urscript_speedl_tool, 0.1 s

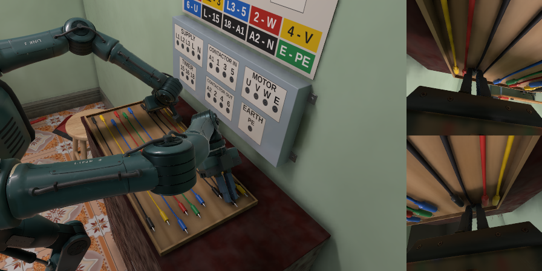R 103 601 506, 36 73 -57, 84 1 55, 11. L -156 600 913, -37 74 57, -84 0 -54, 11. Base. Camera 1465, 3 62 79, 100 -5 0

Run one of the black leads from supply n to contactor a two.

speedl(in_tool([-0.060, -0.004, -0.095, -0.18, 0.07, -0.13]), a=5) # right
rq_move(255) # right
speedl(in_tool([-0.062, 0.004, -0.094, 0.18, 0.08, 0.13]), a=5) # left
rq_move(255) # left
set_base([0.000, 0.000, 0.00])
